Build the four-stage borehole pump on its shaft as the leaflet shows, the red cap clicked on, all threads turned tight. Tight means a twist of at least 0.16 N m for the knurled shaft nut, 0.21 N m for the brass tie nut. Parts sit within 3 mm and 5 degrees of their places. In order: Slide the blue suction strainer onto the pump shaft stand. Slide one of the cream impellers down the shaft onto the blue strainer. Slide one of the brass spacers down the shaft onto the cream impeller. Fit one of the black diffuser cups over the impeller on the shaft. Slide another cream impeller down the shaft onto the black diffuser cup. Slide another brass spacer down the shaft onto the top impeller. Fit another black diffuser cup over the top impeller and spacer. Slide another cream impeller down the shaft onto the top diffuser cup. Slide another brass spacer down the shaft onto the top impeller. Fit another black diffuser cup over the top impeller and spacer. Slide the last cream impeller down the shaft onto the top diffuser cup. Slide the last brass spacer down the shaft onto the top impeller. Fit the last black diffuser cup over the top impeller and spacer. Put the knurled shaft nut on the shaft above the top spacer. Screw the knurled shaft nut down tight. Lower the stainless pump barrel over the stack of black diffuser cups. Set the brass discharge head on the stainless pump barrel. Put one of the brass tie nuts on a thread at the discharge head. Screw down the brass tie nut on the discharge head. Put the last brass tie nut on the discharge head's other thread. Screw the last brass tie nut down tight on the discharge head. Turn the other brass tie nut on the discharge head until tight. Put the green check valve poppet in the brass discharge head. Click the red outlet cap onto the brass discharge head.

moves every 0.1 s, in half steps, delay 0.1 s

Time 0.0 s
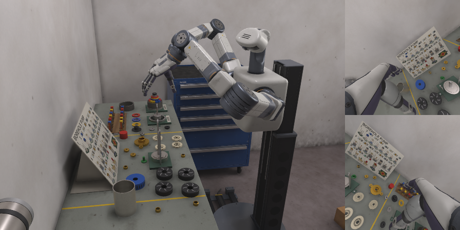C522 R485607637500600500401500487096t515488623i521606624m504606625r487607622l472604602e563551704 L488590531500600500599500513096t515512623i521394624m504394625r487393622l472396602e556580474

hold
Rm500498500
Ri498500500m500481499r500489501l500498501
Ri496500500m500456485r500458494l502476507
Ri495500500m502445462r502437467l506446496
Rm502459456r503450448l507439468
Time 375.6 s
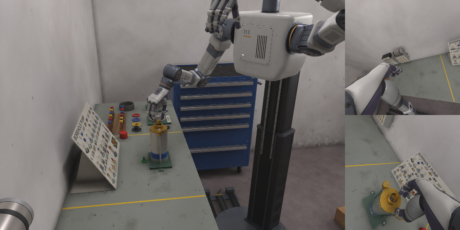C522 R484635567500600500430500428037t515521624i524572626m506573625r490540566l479539559e534612654 L539521466500600500579500561096t515512623i521394624m504394625r487393622l472396602e626511450

R509518430500456500500
R507534447498468499500
R503540471498482499500
R503538488
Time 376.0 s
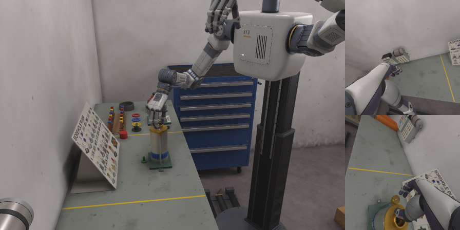C522 R485640554500600500453500412037t515521624i524572626m506573625r490540566l479539559e529612648 L539521466500600500579500561096t515512623i521394624m504394625r487393622l472396602e626511450

R503524499
R502510501
hold
R498500499500498500500
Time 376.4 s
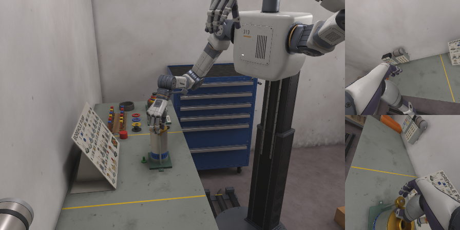C522 R486644553500600500454500411037t515521624i524572626m506573625r490540566l479539559e530612648 L539521466500600500579500561096t515512623i521394624m504394625r487393622l472396602e626511450

hold
hold
hold
hold
hold
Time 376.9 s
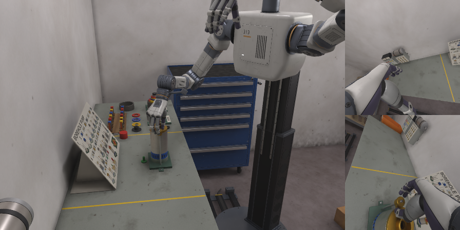C522 R485644553500600500455500411037t515521624i524572626m506573625r490540566l479539559e529612648 L539521466500600500579500561096t515512623i521394624m504394625r487393622l472396602e626511450

R502502501t500501500i500499500m500498500
R501504503t500505500i500494500m500495500
hold
Rt500505500i500494500m500495500
Rt500505500i500493500m500495500
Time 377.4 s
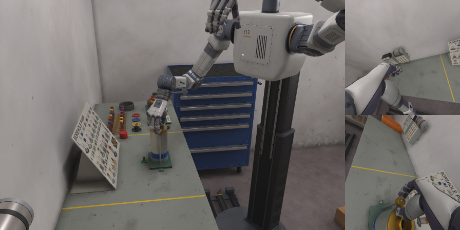C522 R486644553500600500455500411026t515526624i524566626m506568625r490540566l479539559e530612649 L539521466500600500579500561096t515512623i521394624m504394625r487393622l472396602e626511450

Rt500504500i500494500m500495500
Rt500505500i500499499m499500500
Rt500506498i499494498m500497498
Rt502519494i498488496m500491496r500500498l500501498
Rt503530488i497482494m500484494r500500497l501500497
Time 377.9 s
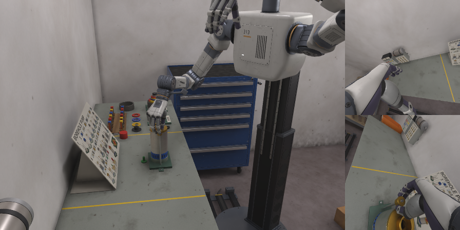C522 R486644553500600500455500411020t515530624i524564626m506565625r490540565l479539559e530612649 L539521466500600500579500561096t515512623i521394624m504394625r487393622l472396602e626511450

Rt504533486i497480493m499483493l501500497
Rr500500497l501500497
Rr500500497
R499500502500502500500m499484493l500500498
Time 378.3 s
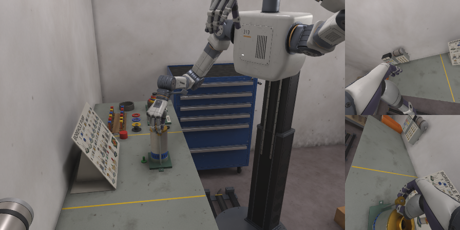C522 R486644553500600500455500411017t516531624i525562626m506564625r491540561l479539555e530612649 L539521466500600500579500561096t515512623i521394624m504394625r487393622l472396602e626511450

R499500502500510500500r499500497l500500498
R500500500500518500500
R500500500500522500500r500501497l500501498
R499500502500522500500
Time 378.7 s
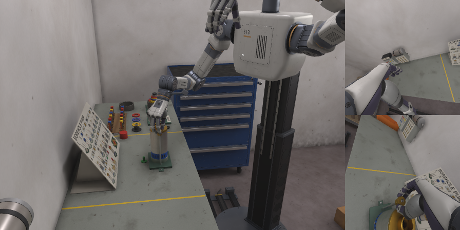C522 R486644553500600499446500416017t514531624i525561625m506565625r490540558l479540553e532614647 L539521466500600500579500561096t515512623i521394624m504394625r487393622l472396602e626511450

R497500501500522500500
R497500501502522501500t506533485m499483492r499501499l500501499
R497500503502524501500
R497500503500522500500
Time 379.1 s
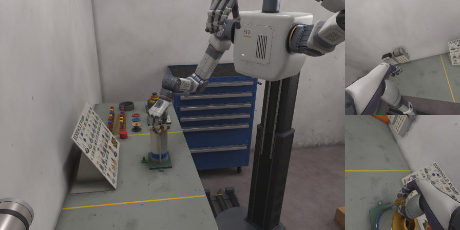C522 R486644553500600500434500425017t512531624i525560625m506565625r490541557l478541552e536617644 L539521466500600500579500561096t515512623i521394624m504394625r487393622l472396602e626511450

R497500503500516500500t508532486m499482492r500501499l500501499
hold
Rt510532486r500502499
hold
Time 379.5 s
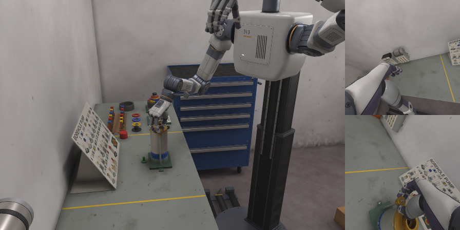C522 R486645553500600500429500430016t512531624i526560625m505564625r490543556l478542551e538618643 L539521466500600500579500561096t515512623i521394624m504394625r487393622l472396602e626511450

hold
R497500501500506500500
R497500501500512500500t510532485i494482492
R497500501500516500500
R497500501500518500500
R497500503502518501500
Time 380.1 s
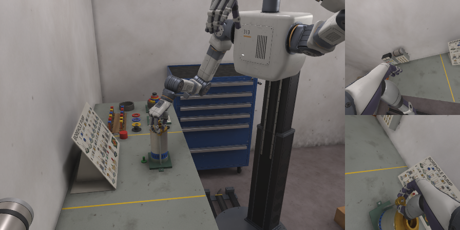C522 R486645553500600499424500435017t513531624i524562626m504564625r490543556l478542551e540619641 L539521466500600500579500561096t515512623i521394624m504394625r487393622l472396602e626511450

R497500503502516501500
R497500503500516500500
R497500503500518500500
R497500503500518500500
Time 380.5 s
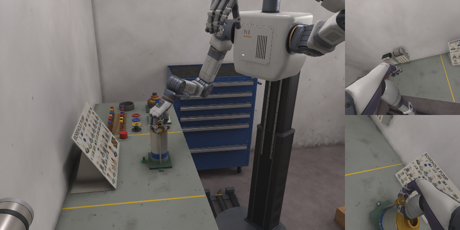C522 R486645553500600499417500444017t513531624i523562626m504564625r490543556l478542551e542621638 L539521466500600500579500561096t515512623i521394624m504394625r487393622l472396602e626511450

R497500503502516501500
R497500503502510501500
hold
R498500504500502500500
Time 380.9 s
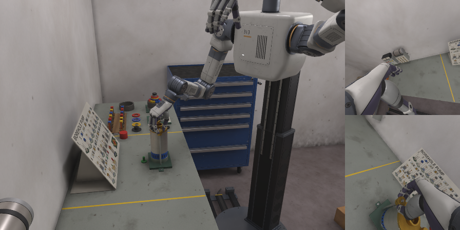C522 R486645553500600500413500451017t513531624i523562625m504564625r490543556l478542551e544622636 L539521466500600500579500561096t515512623i521394624m504394625r487393622l472396602e626511450

hold
hold
R497500503500508500500
R497500503500514500500
R498500504500516500500
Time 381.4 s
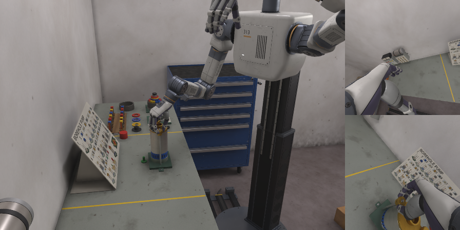C522 R486645553500600499411500455017t513531624i523562625m504564625r490543556l478542551e545622635 L539521466500600500579500561096t515512623i521394624m504394625r487393622l472396602e626511450

R498500504502516501500
R497500503502518501500
R498500506500518500500t510532485i497480492
R498500506500518500500
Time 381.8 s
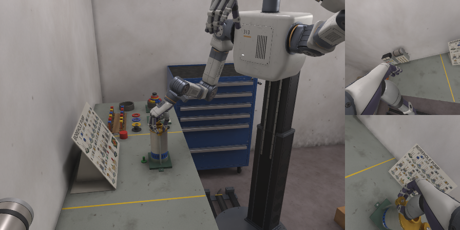C522 R486645553500600499406499465017t513531624i524562625m504564625r490543556l478542551e547623631 L539521466500600500579500561096t515512623i521394624m504394625r487393622l472396602e626511450

R498500504501518498500
R497500503503518499500
R497500503502516501500
hold
